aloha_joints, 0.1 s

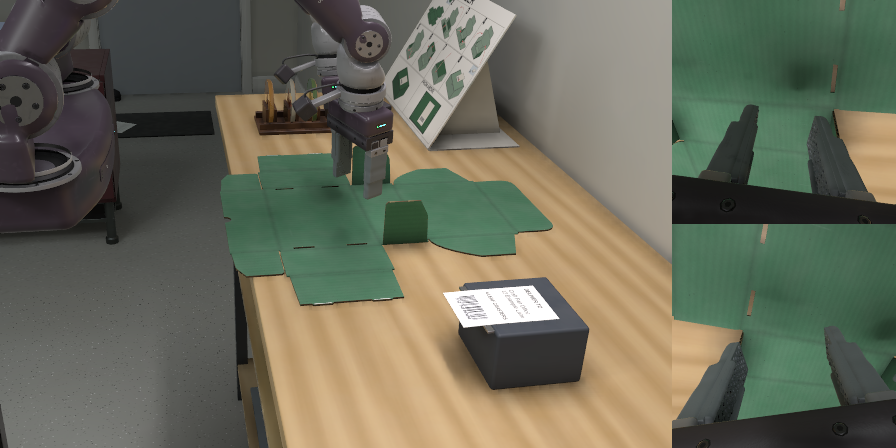R joints -7 33 16 86 11 43 -25, 509 -102 100, 3 14 -99, -42 90 11, 66. L joints -12 35 17 84 16 39 -12, 521 55 89, 8 -19 -98, 22 96 -17, 43. Torso joints 714. Base. Camera 245 -1215 571, 19 88 -43, 98 -19 3
[-0.204, 0.613, 0.290, 1.466, 0.273, 0.673, -0.213, 0.46, -0.129, 0.574, 0.284, 1.495, 0.193, 0.751, -0.444, 0.70, 0.714, 0.000, 0.000, 0.000]

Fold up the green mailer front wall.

[-0.199, 0.597, 0.349, 1.476, 0.427, 0.601, -0.640, 0.46, -0.205, 0.467, 0.345, 1.636, 0.054, 0.646, -0.564, 0.84, 0.714, 0.000, 0.000, 0.000]
